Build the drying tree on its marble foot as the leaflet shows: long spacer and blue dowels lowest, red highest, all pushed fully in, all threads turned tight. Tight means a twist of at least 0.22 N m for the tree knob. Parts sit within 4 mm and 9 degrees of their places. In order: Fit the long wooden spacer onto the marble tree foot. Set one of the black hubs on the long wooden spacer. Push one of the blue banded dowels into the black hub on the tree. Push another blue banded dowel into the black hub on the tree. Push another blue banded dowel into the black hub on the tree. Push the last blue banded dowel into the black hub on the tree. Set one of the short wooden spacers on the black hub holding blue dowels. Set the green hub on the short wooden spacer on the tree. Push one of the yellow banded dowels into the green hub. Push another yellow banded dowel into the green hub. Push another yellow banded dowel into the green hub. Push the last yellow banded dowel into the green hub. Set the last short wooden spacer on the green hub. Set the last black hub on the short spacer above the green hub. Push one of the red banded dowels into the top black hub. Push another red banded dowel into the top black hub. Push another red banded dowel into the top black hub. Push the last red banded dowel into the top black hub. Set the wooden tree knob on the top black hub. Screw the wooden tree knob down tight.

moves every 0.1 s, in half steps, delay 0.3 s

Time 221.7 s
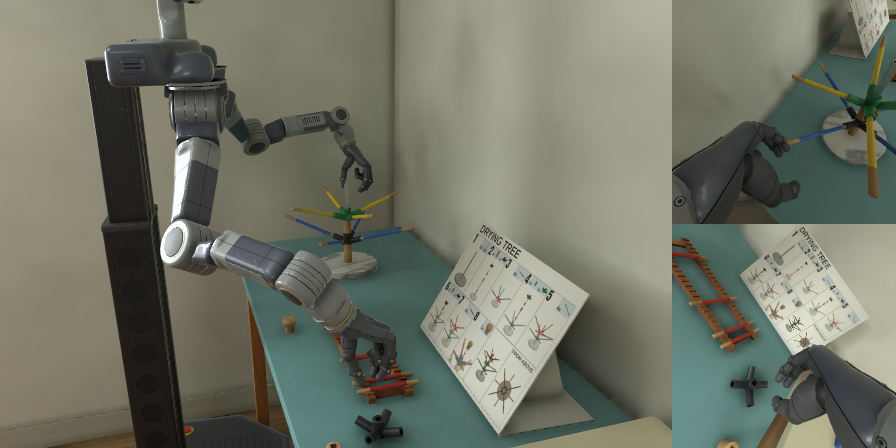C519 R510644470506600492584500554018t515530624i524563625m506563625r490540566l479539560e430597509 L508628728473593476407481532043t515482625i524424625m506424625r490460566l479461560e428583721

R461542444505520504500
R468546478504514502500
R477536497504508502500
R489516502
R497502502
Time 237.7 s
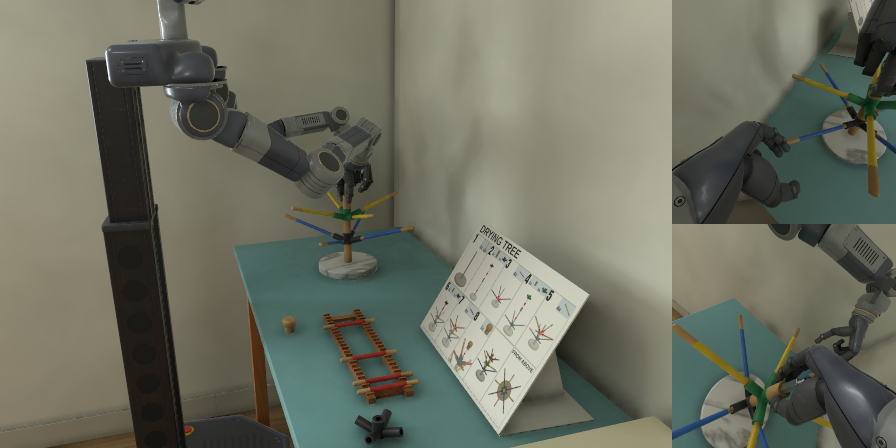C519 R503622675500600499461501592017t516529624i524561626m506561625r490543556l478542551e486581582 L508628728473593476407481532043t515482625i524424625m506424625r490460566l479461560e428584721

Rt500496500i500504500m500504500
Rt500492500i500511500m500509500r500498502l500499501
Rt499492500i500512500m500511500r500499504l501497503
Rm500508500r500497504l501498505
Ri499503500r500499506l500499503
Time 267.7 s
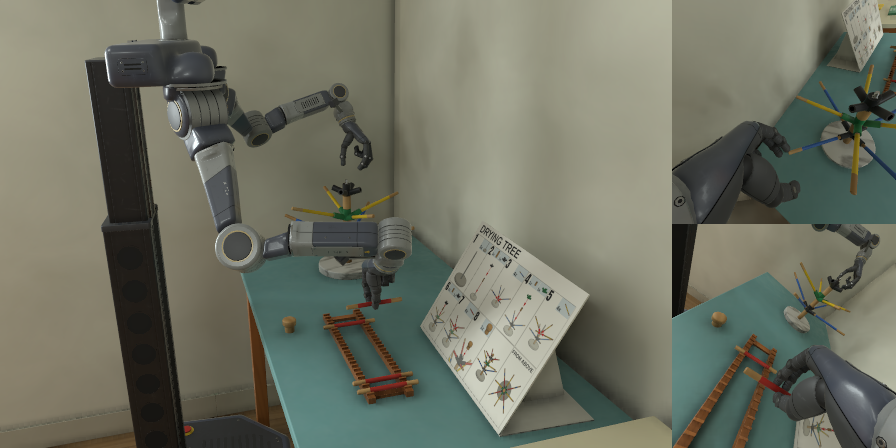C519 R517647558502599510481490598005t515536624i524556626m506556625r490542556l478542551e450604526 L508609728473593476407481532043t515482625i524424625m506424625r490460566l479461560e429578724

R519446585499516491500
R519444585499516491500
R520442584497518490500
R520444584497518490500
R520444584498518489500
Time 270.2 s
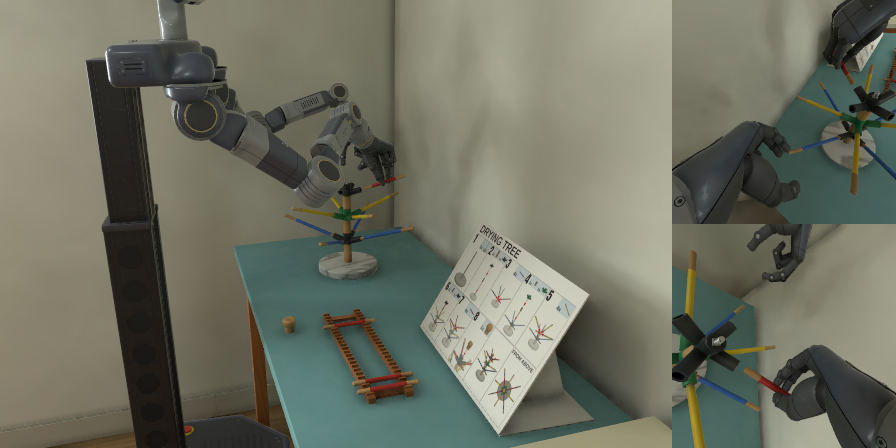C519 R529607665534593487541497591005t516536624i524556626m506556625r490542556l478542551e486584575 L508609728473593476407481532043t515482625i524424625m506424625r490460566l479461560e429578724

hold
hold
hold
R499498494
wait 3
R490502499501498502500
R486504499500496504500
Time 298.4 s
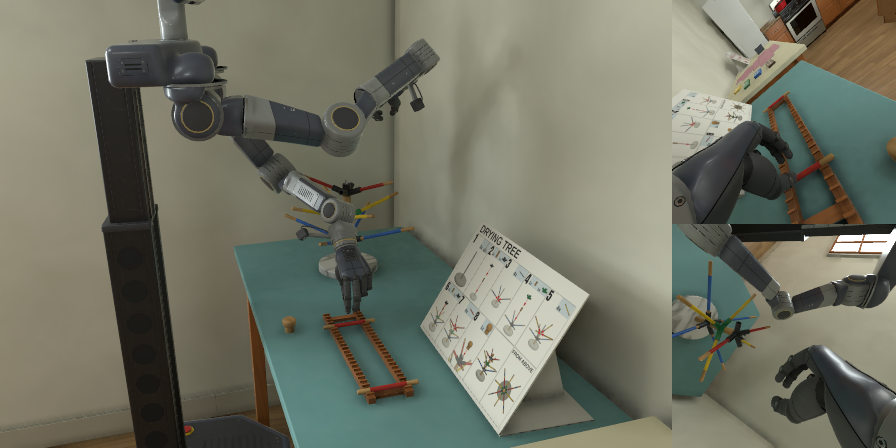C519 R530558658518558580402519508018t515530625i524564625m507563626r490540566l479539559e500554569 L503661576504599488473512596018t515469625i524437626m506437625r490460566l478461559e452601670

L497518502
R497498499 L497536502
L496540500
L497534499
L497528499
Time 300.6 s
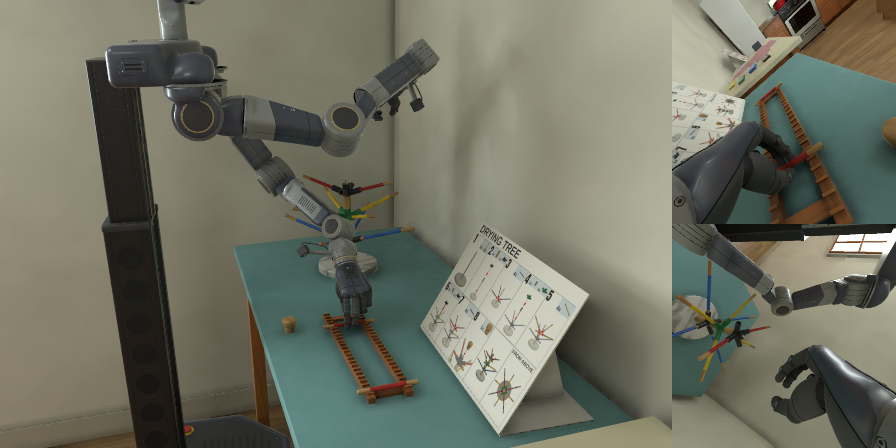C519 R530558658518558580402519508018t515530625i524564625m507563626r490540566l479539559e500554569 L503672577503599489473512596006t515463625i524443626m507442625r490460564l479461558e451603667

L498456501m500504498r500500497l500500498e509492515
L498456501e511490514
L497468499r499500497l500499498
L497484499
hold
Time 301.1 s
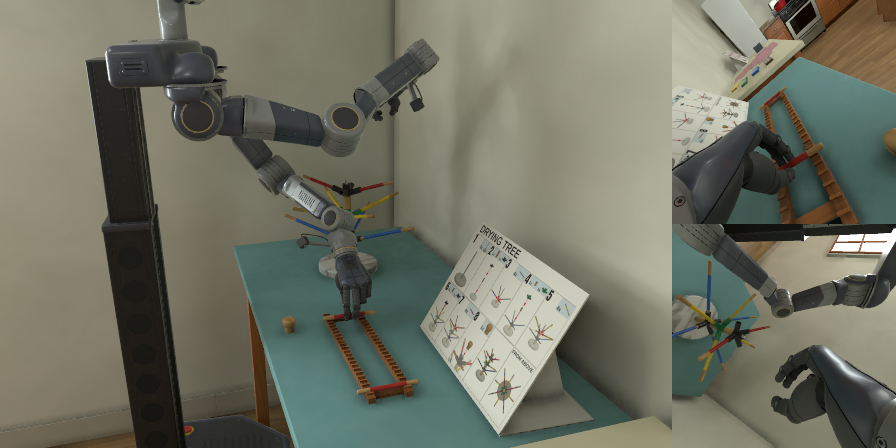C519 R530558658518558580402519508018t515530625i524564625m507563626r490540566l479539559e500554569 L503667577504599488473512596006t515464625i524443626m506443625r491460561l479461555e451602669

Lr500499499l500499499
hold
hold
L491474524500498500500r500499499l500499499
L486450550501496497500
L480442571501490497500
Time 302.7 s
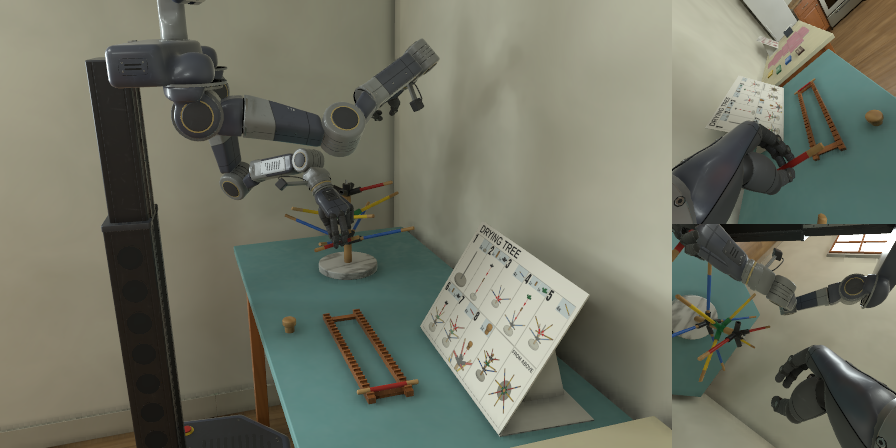C519 R530558658518558580402519508018t515530625i524564625m507563626r490540566l479539559e500554570 L495633617517598493451514586006t515463625i524443626m506442625r490457556l478458551e420611689

L501438583503480493500
L506438583505478492500
L508440582505478492500
L510440583505480492500
L515442582505480492500e512474547
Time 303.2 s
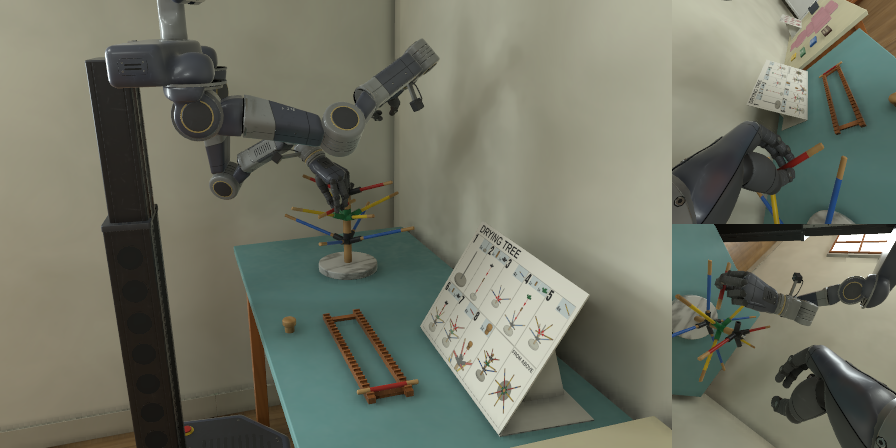C519 R530558658518558580402519508018t515530625i524564625m507563626r490540566l479539559e500554570 L496616640524597500436516575006t515463625i524443626m506442625r490457556l478458551e411611691

L520444584504480491500e513472548
L521450585502480492500
L523458589503480493500
L526466592505480492500
L528480593505482492500
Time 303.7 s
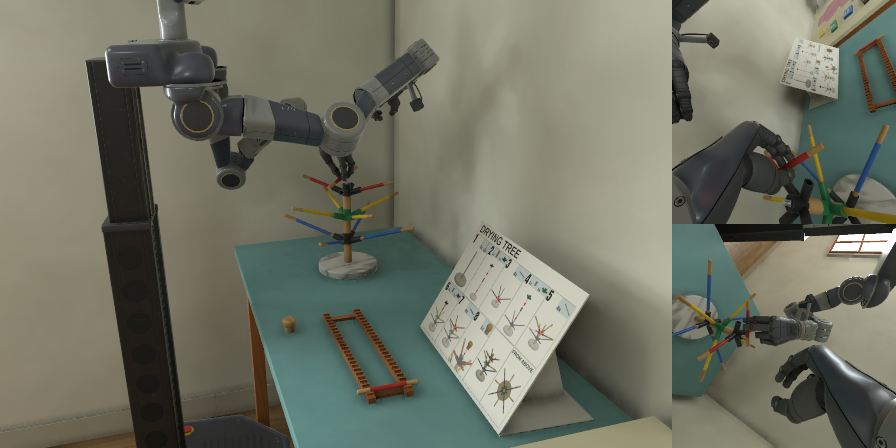C519 R530558658518558580402519508018t515530625i524564625m507563626r490540566l479539559e500553570 L501600664531595509424519562006t515463625i524443626m506442625r490457556l478458551e413606701

L529496595503482493500
L529514590503482493500e484498505
L527528582503484493500
L521538565503486493500
L514544543504490495500
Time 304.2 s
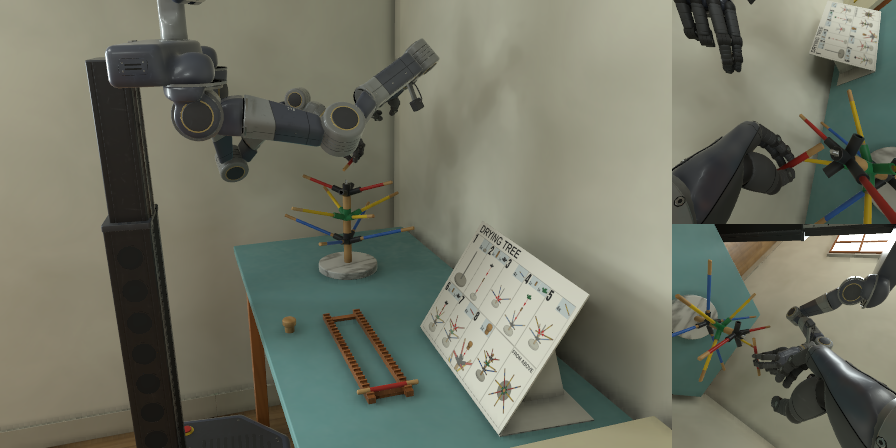C519 R530558658518558580402519508018t515530625i524564625m507563626r490540566l479539559e500554570 L508595690534593517415522548006t515463625i524443626m506442625r490457556l478458551e412602707

L504540514502494496500
L495532491
L494516487
hold
hold
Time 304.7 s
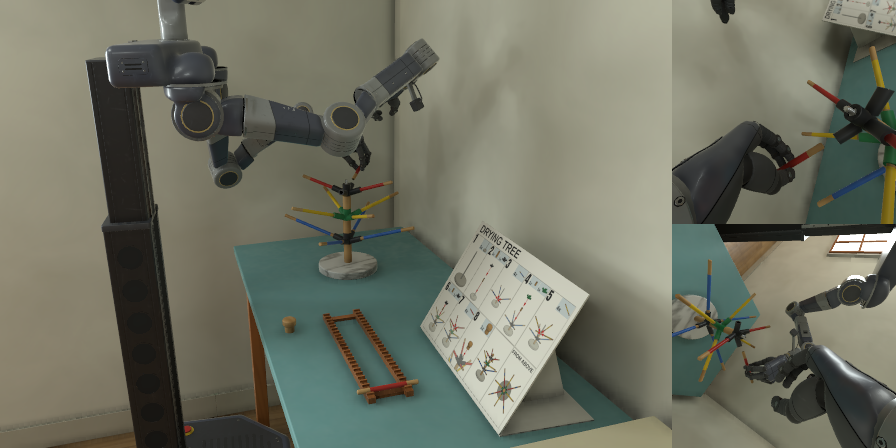C519 R530558658518558579402519508018t515530625i524564625m507563626r490540566l479539559e500554570 L513606703536591522412525541006t515463625i524443626m506442625r490457556l478458551e408605703

L498500497
hold
hold
hold
hold
Lt502489497
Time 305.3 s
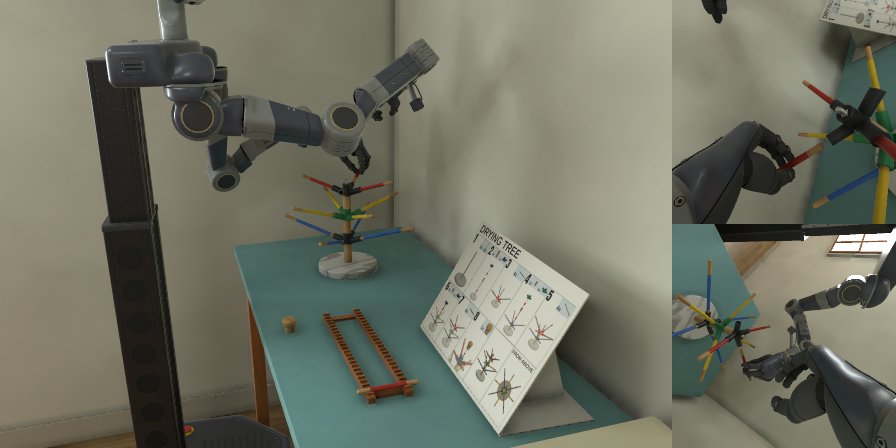C519 R530558658518558579402519508018t515530625i524564625m507563626r490540566l479539559e500554570 L512607701536591522412525541006t515463625i524443626m506442625r490457556l478458551e406607700

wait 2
L496500493500498500500
L493502488500496500500
L492502486
L494500490
L497500490
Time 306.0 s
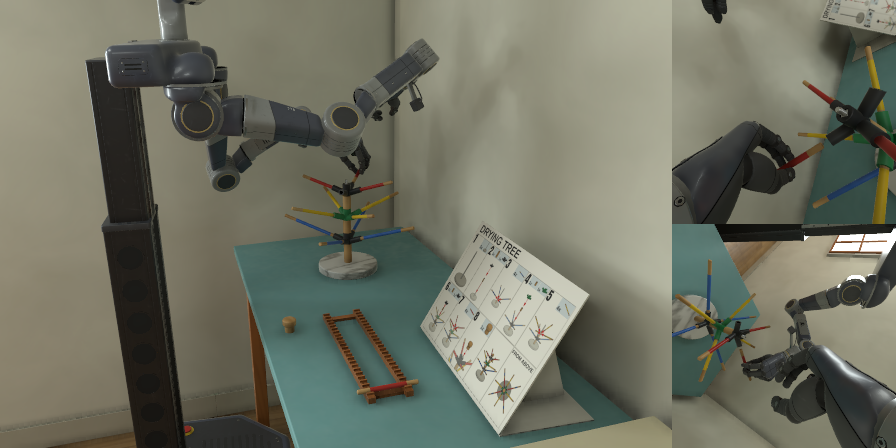C519 R530558658518558579402519508018t515530625i524564625m507563626r490540566l479539559e500554570 L512607701536591522412525540006t515463625i524443626m506442625r490457556l478458551e406607699

L498502492
L496502493
L496500493
hold
hold
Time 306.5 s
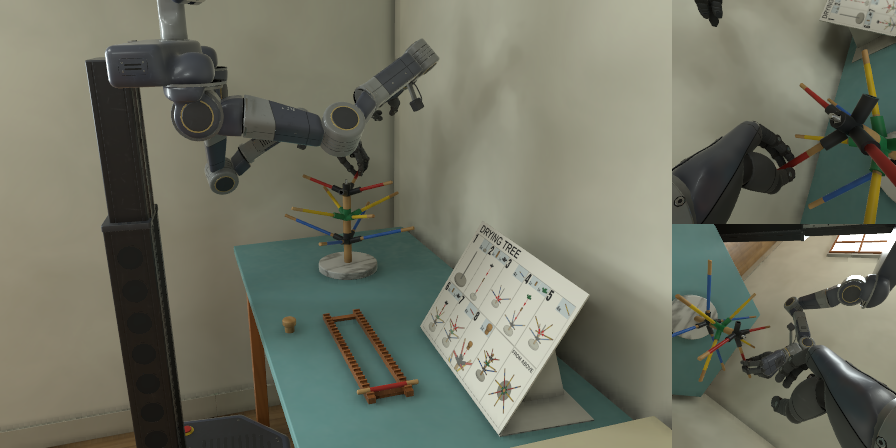C519 R530558658518558579402519508018t515530625i524564625m507563626r490540566l479539559e500554570 L511608699536591523411525539006t515463625i524443626m506442625r490457556l478458551e406608697

hold
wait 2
L496500498502500499500
L494500494
L493502488
L493504485
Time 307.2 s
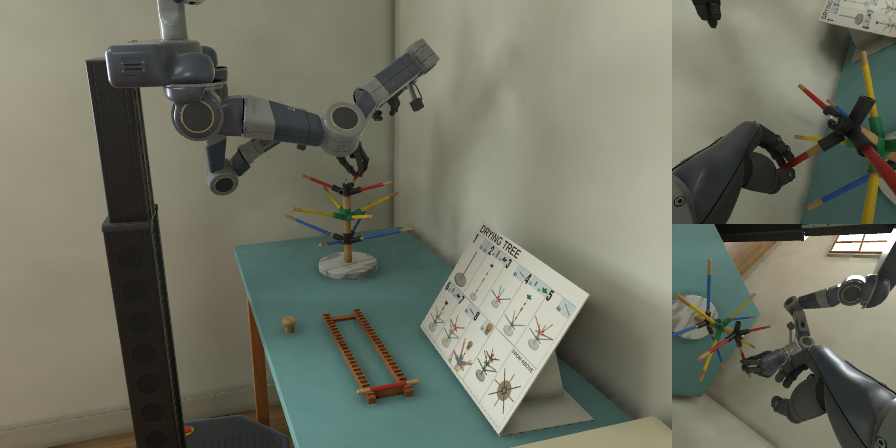C519 R530558658518558579402519508018t515530625i524564625m507563626r490540566l479539559e500554570 L511608698536591523411525539006t515463625i524443626m506442625r490457556l478458551e406609696

L492504484
L492504484
L492504484
L492504486
L493504488
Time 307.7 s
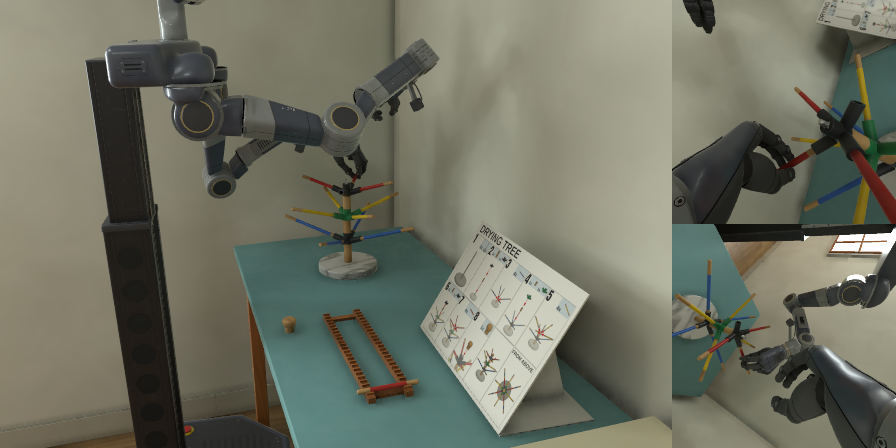C519 R530558658518558579402519508018t515530625i524564625m507563626r490540566l479539559e500554570 L510609695536590523412525539006t515463625i524443626m506442625r490457556l478458551e405610693

L494502490
L496500493
hold
hold
Lt501494498i499503499m500502499
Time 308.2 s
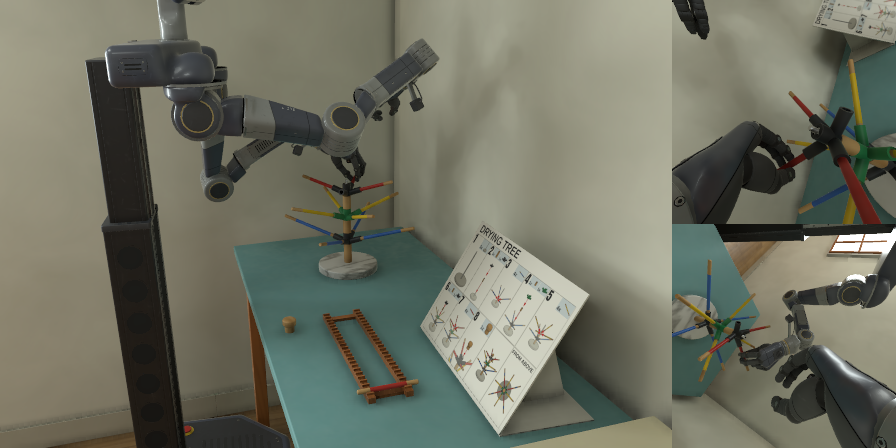C519 R530558658518558580402519508018t515530625i524564625m507563626r490540566l479539559e500554570 L508611692536590523412525539006t515463625i524443626m506442625r490457556l478458551e404612688

Lt500499500i500501500m500501500
Lt500502500i500498500m500499500
Lt500503500i500497500m500497500
Lt500503500i500496500m500496500
Lt500505500i500494500m500494500r500501502l500501501
Li500496500m500497500r500504503l501503503
Lr500501505l500501504
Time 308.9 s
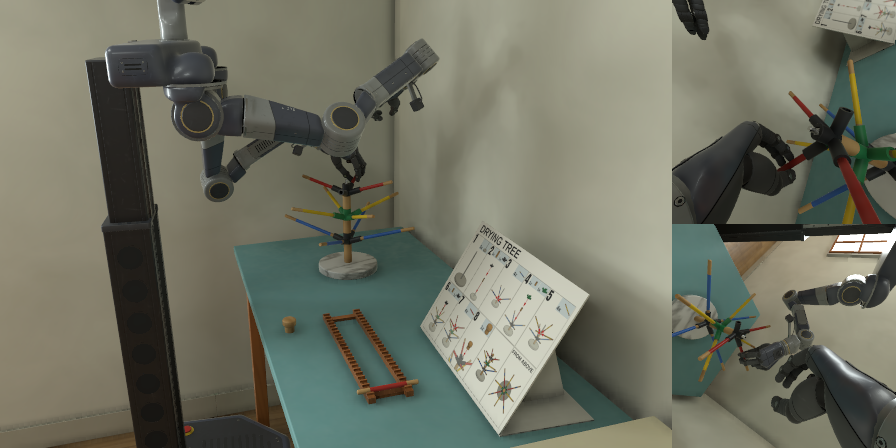C519 R530558658518558580402519508018t515530625i524564625m507563626r490540566l479539559e500554570 L509611692536590523412525539011t515466625i524441626m506440625r490457556l478458551e404612688

Lt500500499r500501504l500501503
Lr500499505l501501505
R497498488495506503500 Lr500501505
R496498470486518508500 Ll501500504
R495496456480526510500 L495484499r500500502
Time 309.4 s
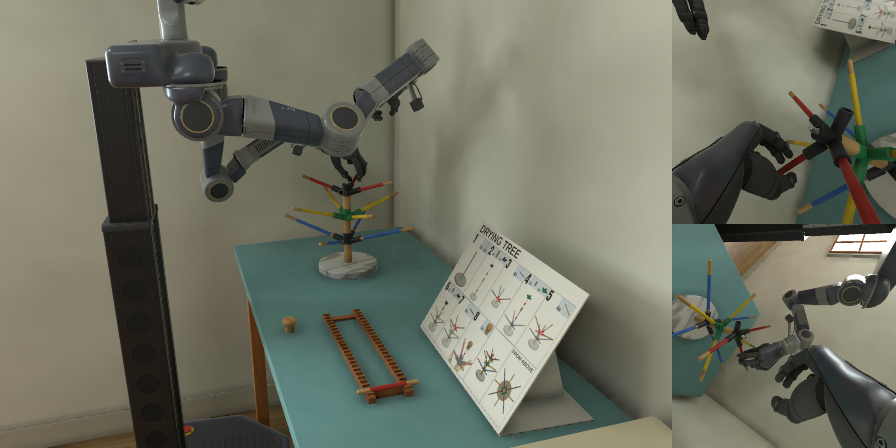C519 R530558658518558580402519508018t515530625i524564625m507563626r490540566l479539559e500554570 L509611692536590523412525539019t515470625i524436626m506436625r490459561l478460555e404612688

R496496451478526511500 L487456501502500499500r500500501l500500501e507484538
R497496453479526512500 L482436509509504495500e506476552
R496496455481528511500 L479428520520512490500e501476551
R496496458481528511500 L479430534527516486500e494476544
R498498459481528511500 L480438545528516485500
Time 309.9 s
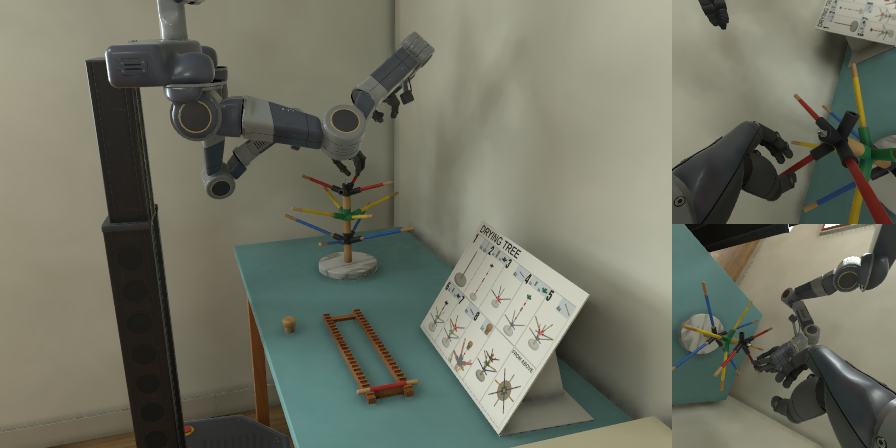C519 R530558649526571566404513524018t515530625i524564625m507563626r490540566l479539559e500554563 L507605693537590524412525540019t515470624i524436626m506436625r490460566l479461560e404611692

R498498459481530511500 L483444545527514486500
R497496457481530511500 L485448537523512488500
R498496459483530510500 L487460524516510492500
R497498460483530510500e500484472
R498500459483530510500 L498496501
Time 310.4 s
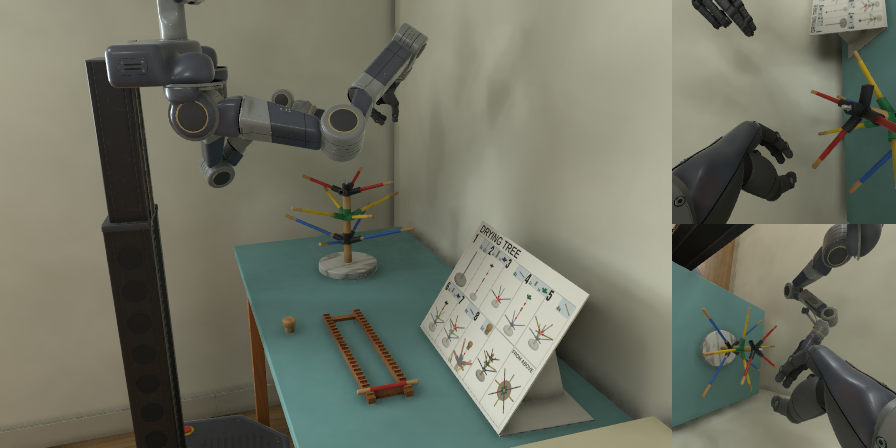C519 R530558637533584543413510548018t515530625i524564625m507563626r490540566l479539559e500553555 L503587704551577539421524557019t515470624i524436626m506436625r490460566l479461560e401605703

R498500459485530509500
R498500462485530509500
R499502461485530509500
R499504463485532509500
R498504462485532509500
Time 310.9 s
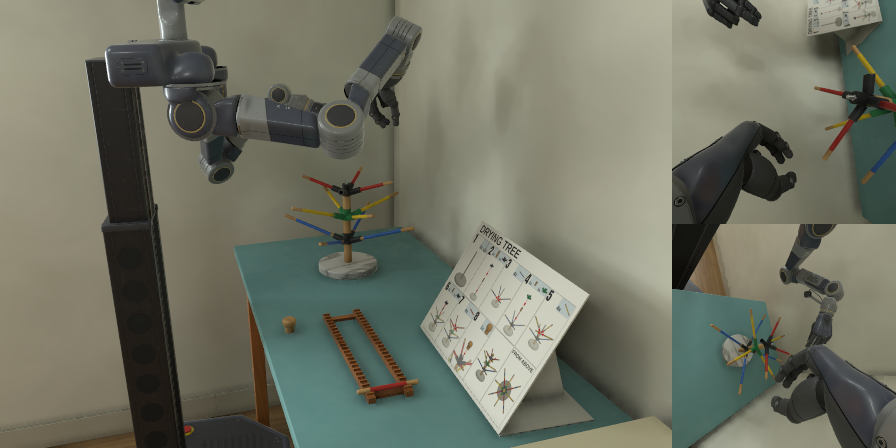C519 R531559625534592519429511569018t515530625i524564625m507563626r490540566l479539559e500550548 L502583706554574540424522561019t515470624i524436626m506436625r490460566l479461560e400602706

R498506462486532508500
R499508463486532508500
R499512463486532508500
R499512463488532507500e494492475
R497514464488532507500e493492474
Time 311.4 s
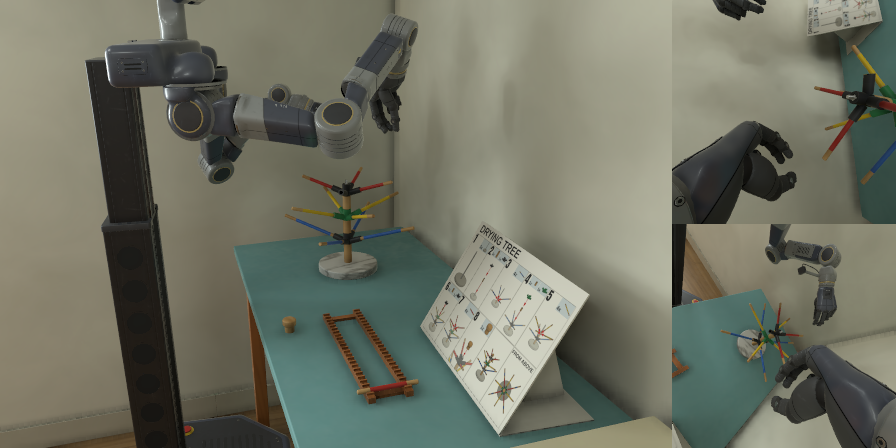C519 R531560614528596497452517586018t515530625i524564625m507563626r490540566l479539559e499549542 L502583706554574540424523561019t515470624i524436626m506436625r490460566l479461560e400602706

R497514464488534507500e495496480
R498516466488534507500e494502483
R498518466489534505500e494506487
R498520466489534505500e492500479 Le498496497
R498520466489534505500e491488473
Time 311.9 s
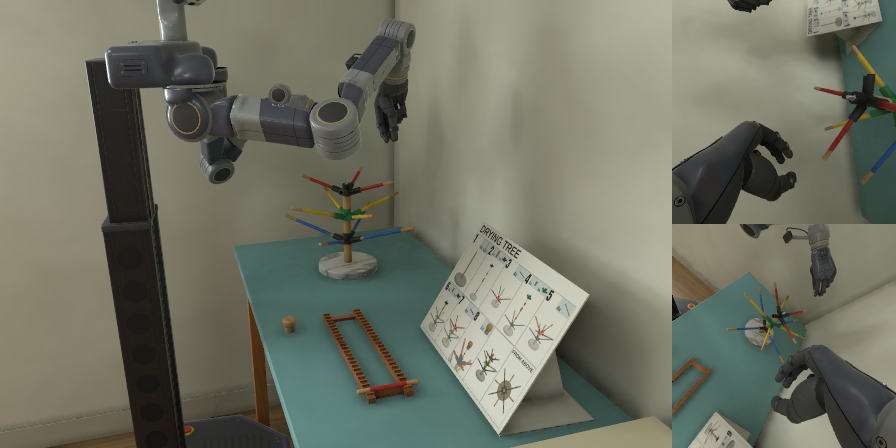C519 R530565604517596478479525594018t515530625i524564625m507563626r490540566l479539559e497548536 L502583706554574540424522561019t515470624i524436626m506436625r490460566l479461560e400603706

R498520466489534505500e490486471
R498520466490534503500e491492477
R496522467490534503500e491502482
R496524467490534503500e491504482
R498524466492534502500e490504480
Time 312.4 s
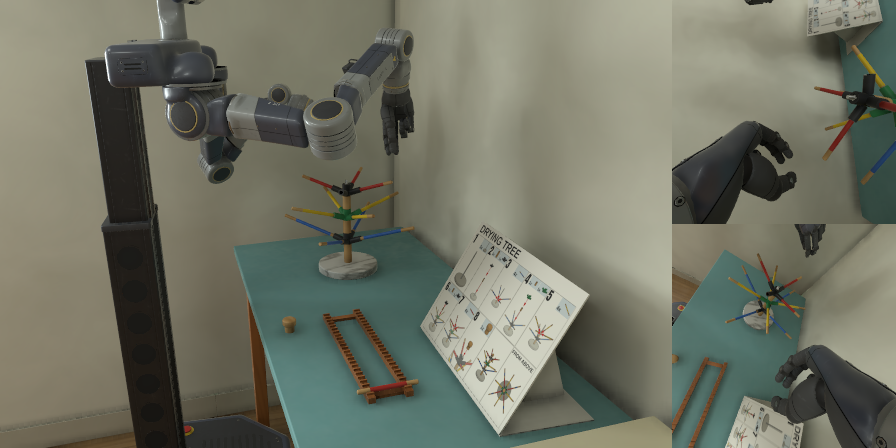C519 R530570596504594465505534594018t515530625i524564625m507563626r490540566l479539559e495546530 L502583706554574540424523561019t515470624i524436626m506436625r490460566l479461560e400602706

R498522466492534502500
R496524467492536502500
R496526467491536501500
R496524467491534501500
R496526467493534500500
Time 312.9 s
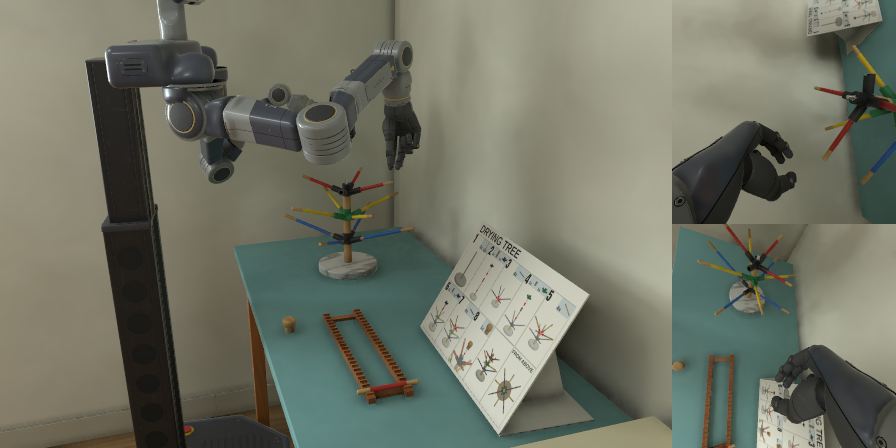C519 R529577585487590458536543582018t515530625i524564625m507563626r490540566l479539559e492547524 L502583706554574540424522561019t515470624i524436626m506436625r490460566l479461560e400602706

R498520473495528499500
hold
hold
R497500499
R497500499
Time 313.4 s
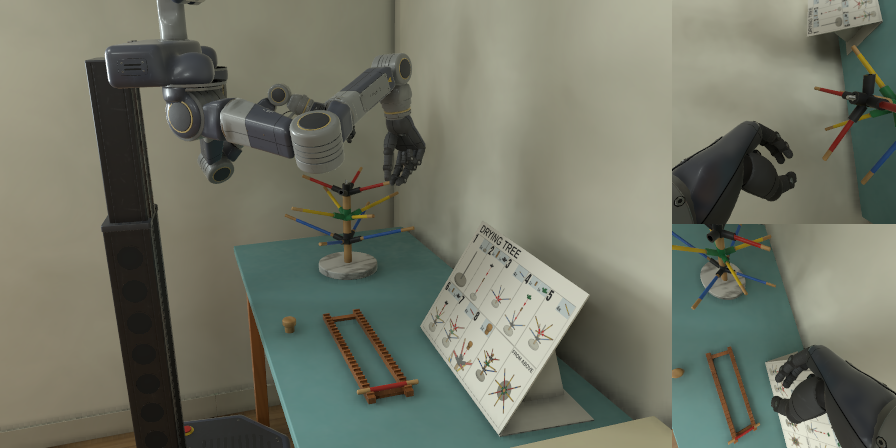C519 R529583578475587458558548566018t515530625i524564625m507563626r490540566l479539559e489550519 L502583706554574540424522561019t515470624i524436626m506436625r490460566l479461560e400602706

hold
R498500497500502500500
R498510485497516499500
R498522473493530500500e493500488
R496528467492534498500
R497526464493534497500 L497498499
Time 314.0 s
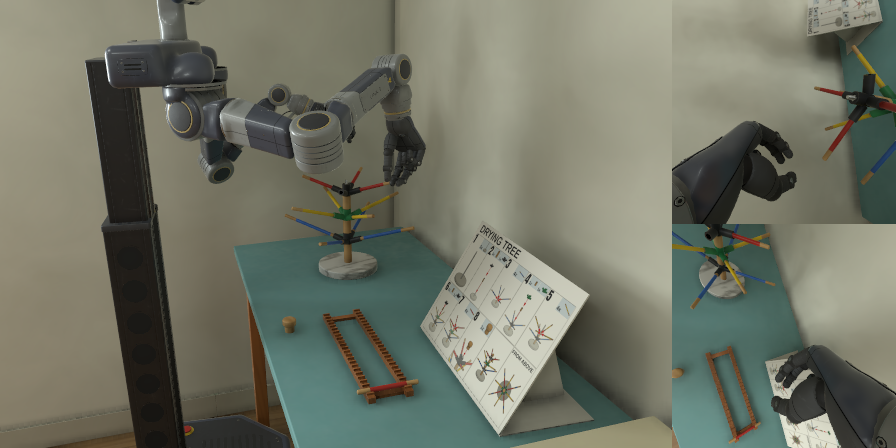C519 R529583577475587458559548565018t515530625i524564625m507563626r490540566l479539559e489551519 L502583706554574540424522561019t515470624i524436626m506436625r490460566l479461560e400602706

R495528465495536496500
R494530464493536497500
R494530464492536495500
R497528464494536494500
R495530465496534493500
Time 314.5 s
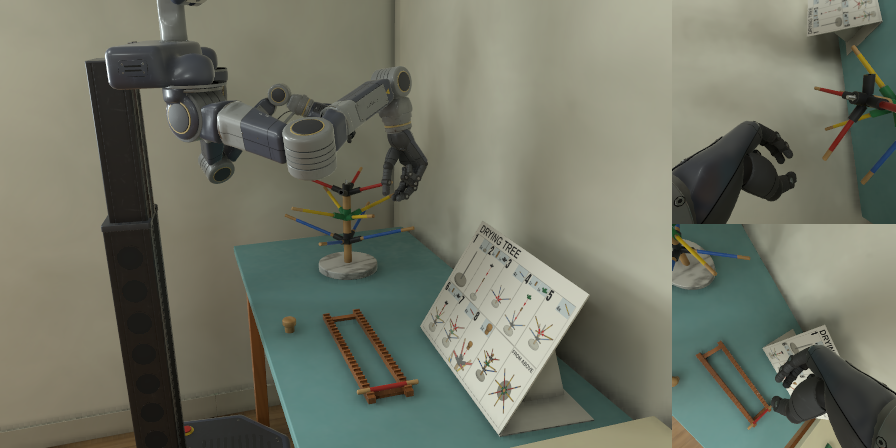C519 R528590569464586463576550541018t515530625i524564625m507563626r490540566l479539559e485553514 L502583706554574540424522561019t515470624i524436626m506436625r490460566l479461560e400602707

R494530464496534493500e480510482
R496530463496534493500
R494532464495534491500
R493534462495536491500
R493532462495536491500
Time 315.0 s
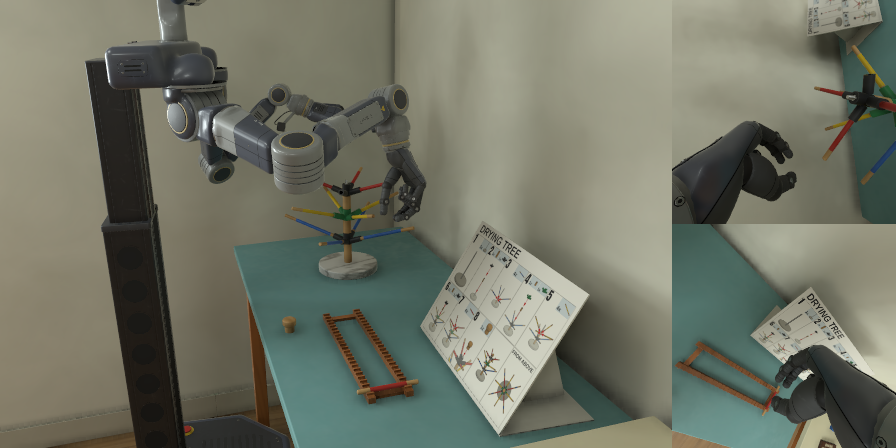C519 R527599560457586472587547511018t515530625i524564625m507563626r490540566l479539559e480557509 L502583706554574540424522561019t515470624i524436626m506436625r490460566l479461560e400602707

R493534462497534490500
R493534462498534489500
R492536460498534489500
R492536460497534488500e474516488
R492536460497534488500
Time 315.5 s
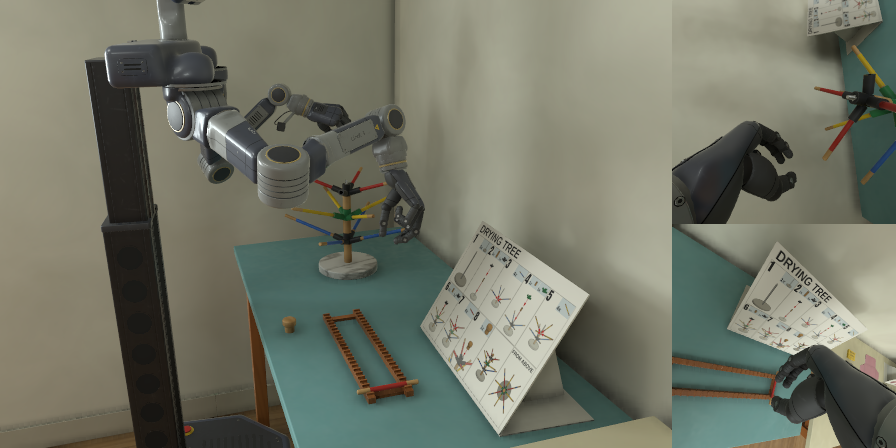C519 R526608550457589483589540479018t515530625i524564625m507563626r490540566l479539559e473563505 L502583706554574540424522561019t515470624i524436626m506436625r490460566l479461560e400602706

R492538460497532488500
R492540460499532487500
R491540459499534487500
R490542457498534485500
R490544457500532484500
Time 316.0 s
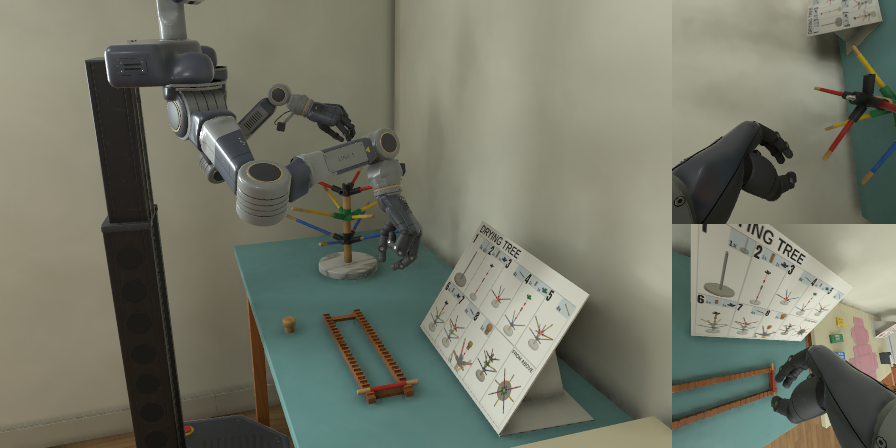C519 R525619539463593495582530451018t515530625i524564625m507563626r490540566l479539559e465570501 L502583706554574540424522561019t515470624i524436626m506436625r490460566l479461560e400602706

R490544457500532484500e460528496
R492546456500532484500e461526498
R491550454501532483500e457530503
R489552455501532483500e455532506
R488554453501532483500e454534509
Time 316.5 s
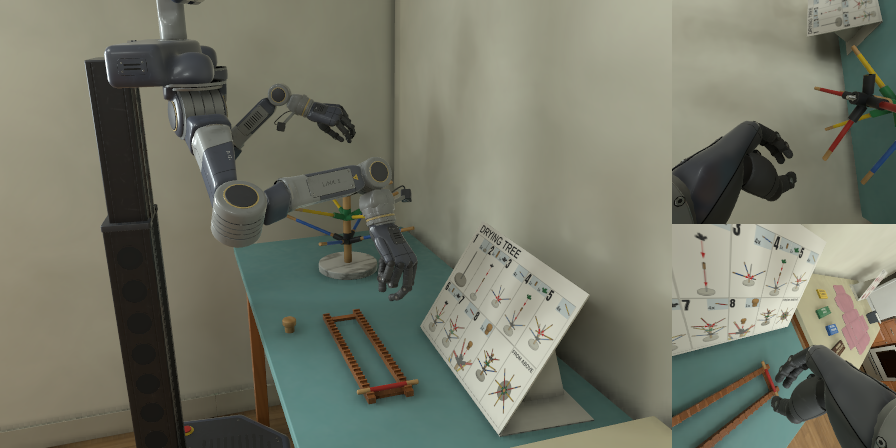C519 R523631528476597504565519427018t515530625i524564625m507563626r490540566l479539559e453578500 L502583706554574540424522561019t515470624i524436626m506436625r490460566l479461560e400602706

R490556452503532482500e456534513
R490562452503530482500e455534515
R490564457503528482500e460532519
R491562470502524485500e473530521
R492556484503518489500e484524519
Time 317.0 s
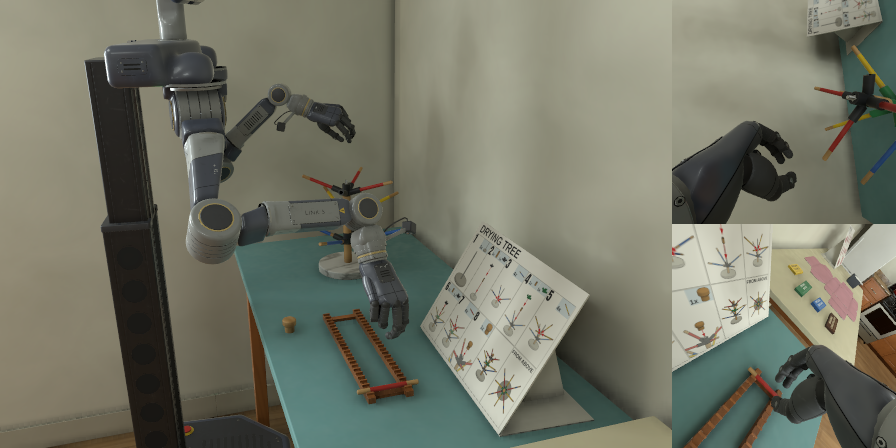C519 R522646516495599511543512411018t515530625i524564625m507563626r490540566l479539559e441587501 L502583706554574540424522561019t515470624i524436626m506436625r490460566l479461560e400602706

R496534493
R499510498499502498500
R498498501
hold
hold
